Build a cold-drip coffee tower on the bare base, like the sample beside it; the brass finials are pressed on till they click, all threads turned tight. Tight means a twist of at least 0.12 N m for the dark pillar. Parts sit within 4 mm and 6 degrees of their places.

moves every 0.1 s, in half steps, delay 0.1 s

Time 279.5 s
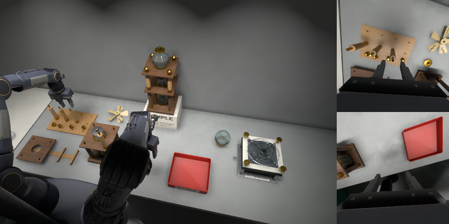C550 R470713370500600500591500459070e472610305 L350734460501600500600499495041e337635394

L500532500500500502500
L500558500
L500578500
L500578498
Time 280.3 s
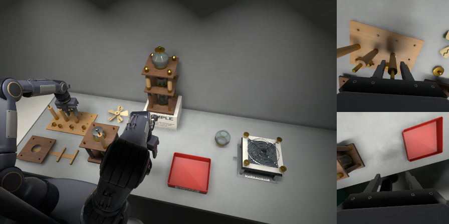C550 R470713370500600500591500459070e472610305 L350754460500600500600500495041e339645401

hold
hold
L500496498500500500460
hold
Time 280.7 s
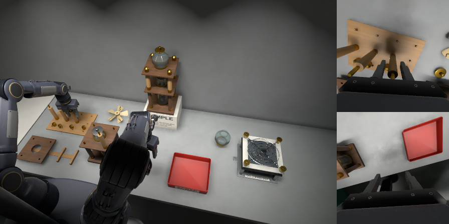C550 R470713370500600500591500459070e472610305 L350756460500600500600500495041e339646402

L500498498
hold
hold
hold
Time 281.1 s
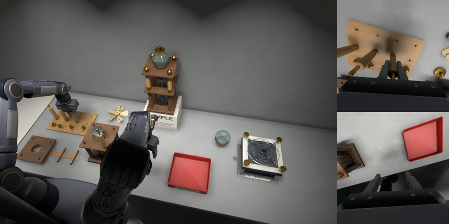C550 R470713370500600500591500459070e472610305 L350756460500600500600500495021e339646402

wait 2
L500478498
L500454498
L503422495
L507404484500504500500
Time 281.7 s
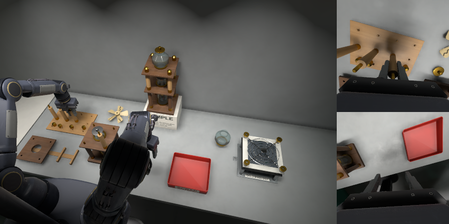C550 R470713370500600500591500459070e472610305 L350752460500600500600500495021e338643400

L523408458500510500500
L540428430500516500500
L551446415498520500500
L554446410498522500500
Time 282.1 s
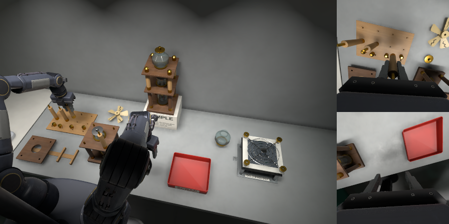C550 R470713370500600500591500459070e472610305 L355735453500600501599500489021e338631390

L554448410498522500500
L552446411500522500500
L552446411500522500500
L550448411498522500500
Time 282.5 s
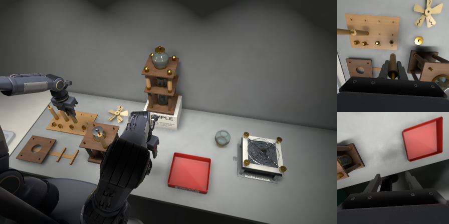C550 R470713370500600500591500459070e472610305 L366724435499600501596501473021e338619377

L552448411498522500500
L550448413500520498500
L552446413500520498500
L550448413498520500500
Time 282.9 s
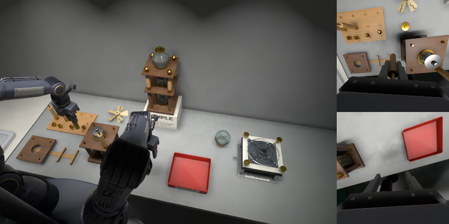C550 R470713370500600500591500459070e472610305 L377713417500600501591501459021e336612364

L548452420498520500500
L543456427500518500500
L529468446500512500500
L519480465500508500500
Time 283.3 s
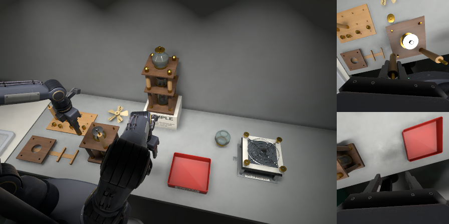C550 R470713370500600500591500459070e472610305 L387703400499600500584501446021e334609355

L509490484
hold
hold
hold
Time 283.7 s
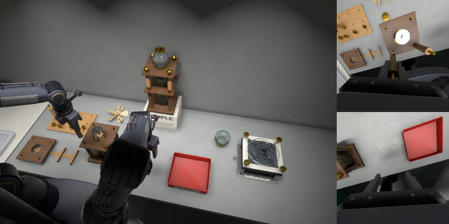C550 R470713370500600500591500459070e472610305 L390701396499600500582501443021e333608353

hold
hold
L498500498
hold
L498500498
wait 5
L498514498
L498530498
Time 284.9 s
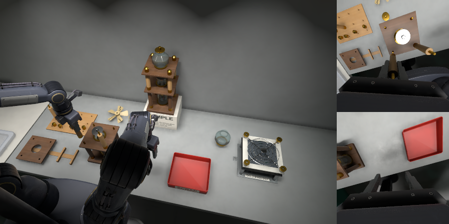C550 R470713370500600500591500459070e472610305 L390701396499600500583501444021e333608353

L498546498
L500552498
L500544498
L500530498
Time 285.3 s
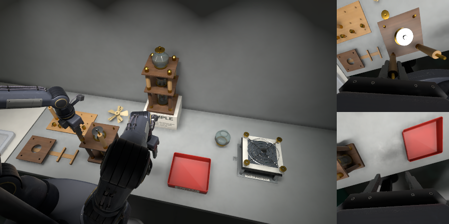C550 R470713370500600500591500459070e472610305 L389710396499600500583501444021e336609357

L498520498
L498516498
L498514498
L500514498
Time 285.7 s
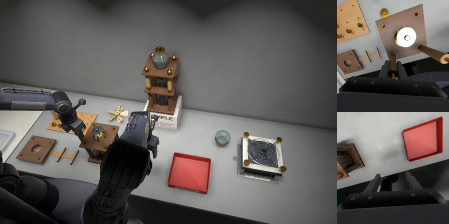C550 R470713370500600500591500459070e472610305 L389715396499600500583501444021e338610359

L500508498
hold
hold
L500498498
hold
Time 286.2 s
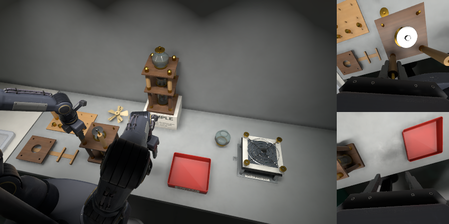C550 R470713370500600500591500459070e472610305 L389717396499600500583501444021e339610360

hold
hold
L498500498500500500513
hold
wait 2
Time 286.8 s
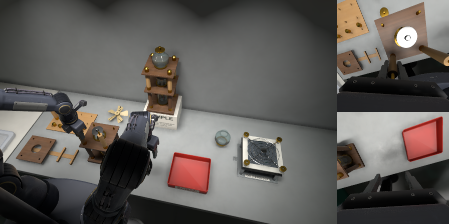C550 R470713370500600500591500459070e472610305 L390717396499600500583501444031e339610360

hold
L500498498
hold
hold
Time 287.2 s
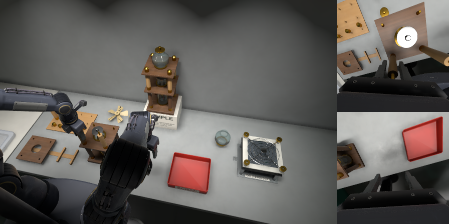C550 R470713370500600500591500459070e472610305 L390717396499600500583501444034e339610360

hold
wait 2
L498478498
L497454497
L498420498
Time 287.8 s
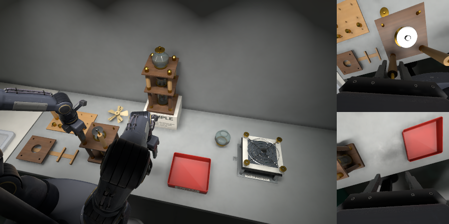C550 R470713370500600500591500459070e472610305 L389716396499600500583501444034e339610360

L500396498
L498386500
L491392506500498500500
L471450533500490500500
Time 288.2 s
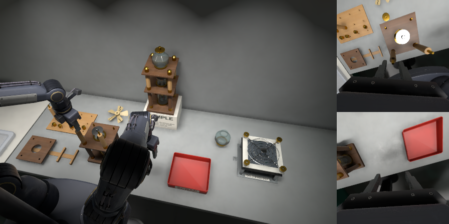C550 R470713370500600500591500459070e472610305 L389696396500600501583501444034e332608352

L448512561500482500503
L433552578498478500500
L434558580500478500504
L432558581500476500500
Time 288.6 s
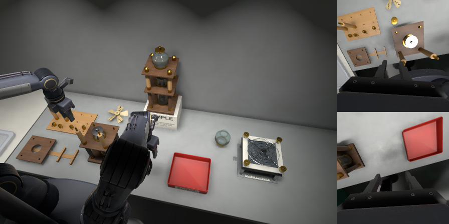C550 R470713370500600500591500459070e472610305 L381694407500600500588500452034e330609353

L432554579502476500500
L432554579502478500500
L433554578502478500505
L434556580500476500500
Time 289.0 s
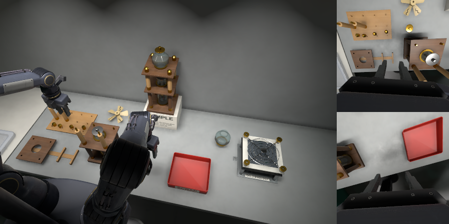C550 R470713370500600500591500459070e472610305 L367706423500600500595500467038e332612362

L433554578500476500500
L433554578502476500500
L432554579502478500500
L433554578502478500500
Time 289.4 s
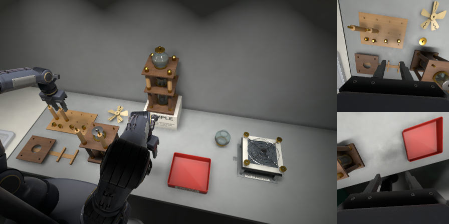C550 R470713370500600500591500459070e472610305 L353717440500600499599500484039e333619376

L433554578500476500503
L439550575500478500500
L443546568502480502500
L459532548502486502500
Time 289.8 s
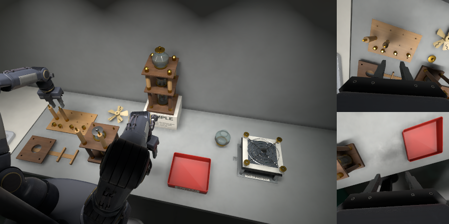C550 R470713370500600500591500459070e472610305 L339729456501600499600499500039e332631389

L476518528502492500500
L489508513502496500500
hold
hold
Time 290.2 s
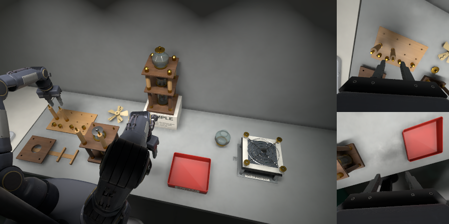C550 R470713370500600500591500459070e472610305 L333734464500600500600500507042e331637395

hold
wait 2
L502496498
hold
hold
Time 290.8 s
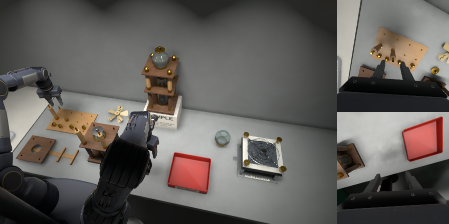C550 R470713370500600500591500459070e472610305 L333734464500600500600500508042e331637395

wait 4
L502514498
L502532498
L500560498
L500578498
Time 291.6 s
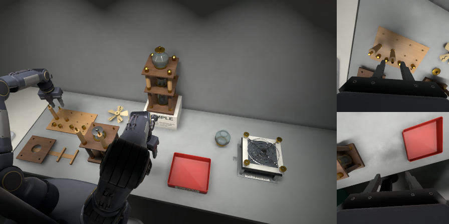C550 R470713370500600500591500459070e472610305 L333738464500600500600500507042e331639396

L499580496
L500562498
L500544498
L500526500
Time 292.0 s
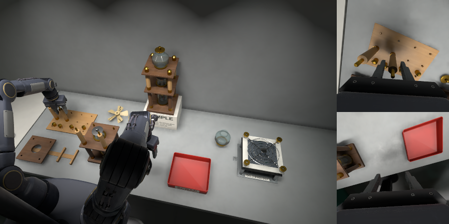C550 R470713370500600500591500459070e472610305 L333753464500600500600500507042e332646401

hold
L500502498
hold
L500498498500500500460
L500498498500500500460
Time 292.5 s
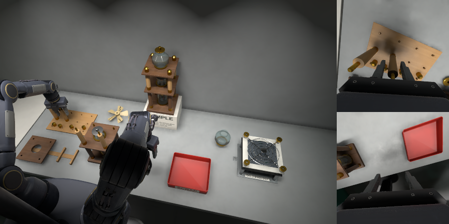C550 R470713370500600500591500459070e472610305 L333756464500600500600500507042e332648402

L500498498500500500460
hold
L500498498500500500466
hold
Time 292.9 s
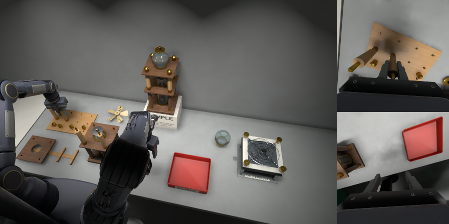C550 R470713370500600500591500459070e472610305 L333756464500600500600500507021e332648402

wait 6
L500478498
L502452498
L503418497
L511402493500502500500
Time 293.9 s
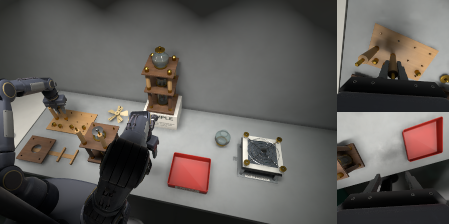C550 R470713370500600500591500459070e472610305 L333750464500600500600500507021e332646401

L538412477500510500500
L569434460500518500500
L590446451500524500500
L593452449498524500500
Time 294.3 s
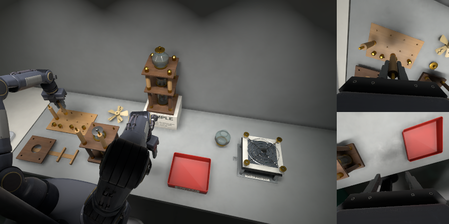C550 R470713370500600500591500459070e472610305 L343733459500600500600500499021e334635393

L593454449498524500500
L595454448500524500500
L591454449500524500500
L593454449500524500500
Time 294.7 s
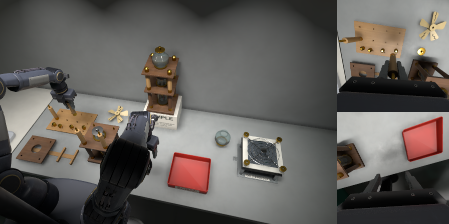C550 R470713370500600500591500459070e472610305 L362724449500600500598500481021e340626386

L591454449500524500500
L591456449500524500500
L595454448500524498500
L593456449500524498500
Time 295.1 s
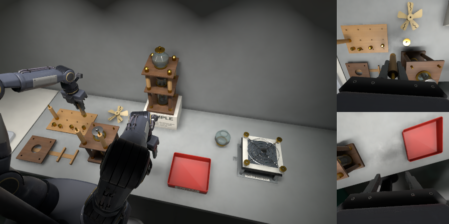C550 R470713370500600500591500459070e472610305 L382715438500600500594501465021e345621379

L593460449498524500500
L593464449500526500500
L598466445500526500500
L593468447500524500500
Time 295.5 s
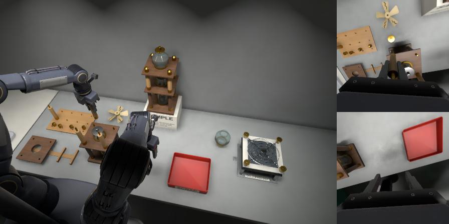C550 R470713370500600500591500459070e472610305 L402707428500600500586500448021e352618375

L589470449500524498500
L578476456500520498500
L558482467500516500500
L536488478500510500500
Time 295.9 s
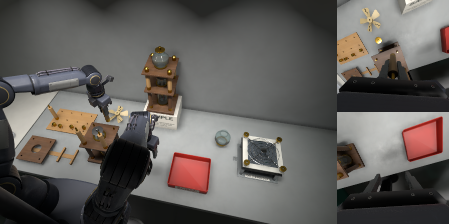C550 R470713370500600500591500459070e472610305 L420702419500600500576500436021e360618373

L514492491
hold
hold
hold
hold
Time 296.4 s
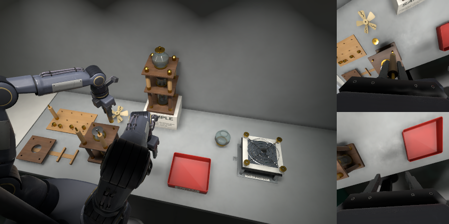C550 R470713370500600500591500459070e472610305 L423701417500600500575500433021e362619373

L496500499
hold
L496498499
hold
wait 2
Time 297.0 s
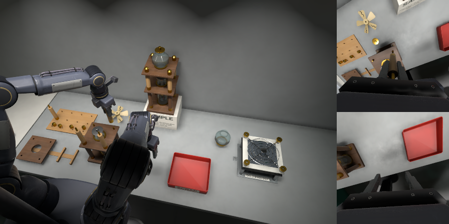C550 R470713370500600500591500459070e472610305 L423701417500600500575500433021e362619373

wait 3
L498514498
L498532498
L496550499
L497556497
L497546497
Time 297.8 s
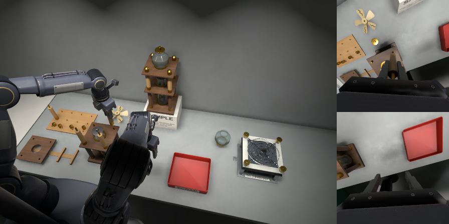C550 R470713370500600500591500459070e472610305 L423707417500600500575500433021e363620374

L497532497
L498520498
L498516498
L500514498
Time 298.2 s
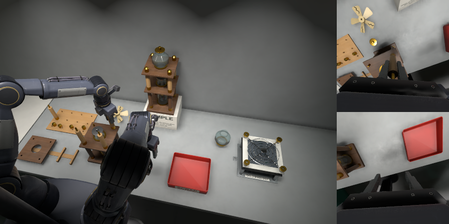C550 R470713370500600500591500459070e472610305 L422715417500600500575500433021e365622376

L500512498
L498508498
hold
hold
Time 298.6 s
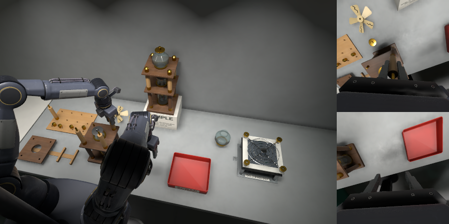C550 R470713370500600500591500459070e472610305 L423717417500600500575500433021e366623377

L498498498
hold
hold
hold
L498498498500500500513
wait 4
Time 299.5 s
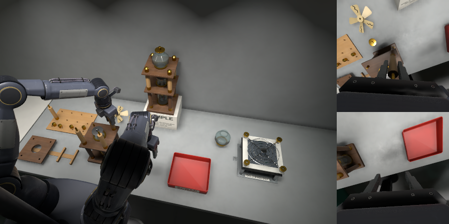C550 R470713370500600500591500459070e472610305 L423717417500600500575500433033e366623377

hold
hold
hold
hold
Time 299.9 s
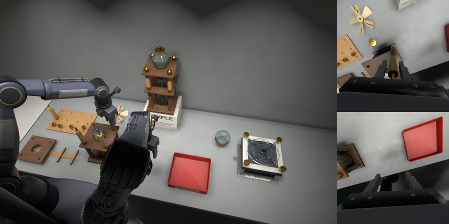C550 R470713370500600500591500459070e472610305 L423717417500600500575500433034e366623377

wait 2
L498482498
L498460498
L498428498
L497402497
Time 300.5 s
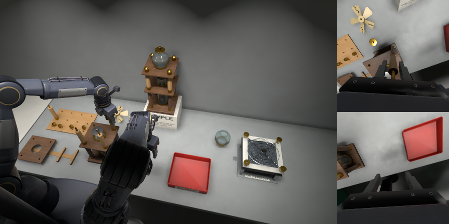C550 R470713370500600500591500459070e472610305 L423714417500600500575500433034e365622376

L497390497
L492394502
L463446517500492500500
L431496532500484500503
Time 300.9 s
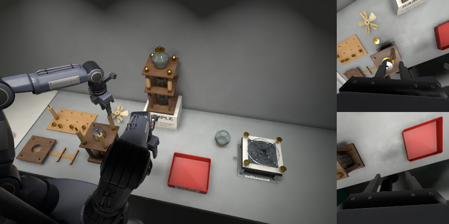C550 R470713370500600500591500459070e472610305 L422693417500600500575500433034e361617371

L409532543500478500500
L405542544500476500500
L403542544500476500500
L403540544500476500500
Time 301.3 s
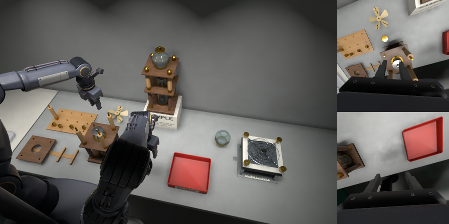C550 R470713370500600500591500459070e472610305 L406696425500600500583500444034e353616372

L407536543500478500500
L407538541500478502500
L403538544500476502500
L405536544502476500500
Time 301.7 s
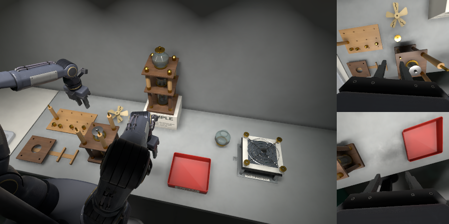C550 R470713370500600500591500459070e472610305 L387704434500600499591500459037e345617374

L403538544502476500500
L405538544500476500503
L409536543500478500500
L405536544500476500500
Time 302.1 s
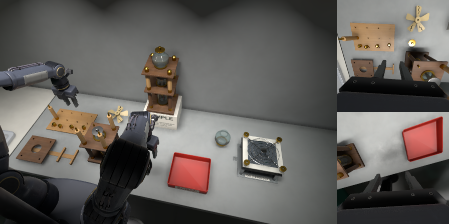C550 R470713370500600500591500459070e472610305 L367712443500600500597500475037e340620378

L407538543500476500500
L405538544500476500500
L405538544502478502500
L405536544502478502500
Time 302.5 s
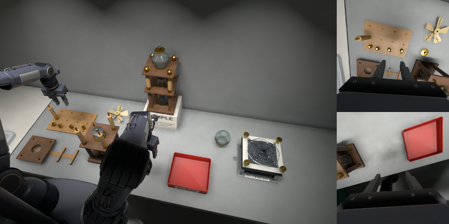C550 R470713370500600500591500459070e472610305 L348720452500600499600499492040e335625384

L407538543500476500500
L409536543500476500500
L415534540502478500500
L424530535502482502503
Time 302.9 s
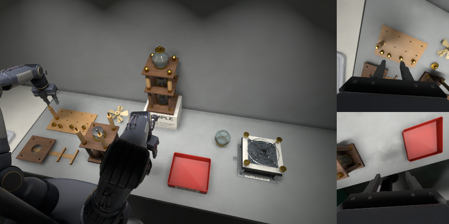C550 R470713370500600500591500459070e472610305 L328729462500600499600500509040e329634392

L446520524502488502500
L467512516500492500500
L485504505
L496500501500498500503
